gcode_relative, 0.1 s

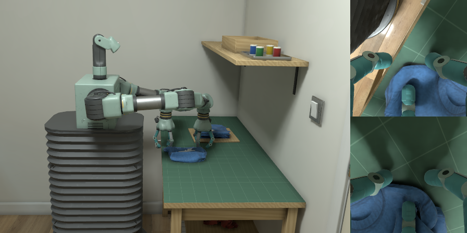R 534 61 20, 0 0 -100, 50 -87 0, 44, tips 0 -30 146, 26 15 146, -26 15 146. L 343 65 21, 0 -1 -100, 50 86 0, 45, tips 0 30 147, 26 -15 147, -26 -15 146. Base. Camera 271 -1641 672, 7 96 -28, 100 -6 3

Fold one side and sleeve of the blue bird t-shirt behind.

T1 G91 G1 X0.1 Y-0.1 Z-1.0 A0.0 B0.0 C0.0 S44.0
T2 G91 G1 X0.0 Y0.3 Z-1.0 A0.0 B0.0 C0.0 S44.9
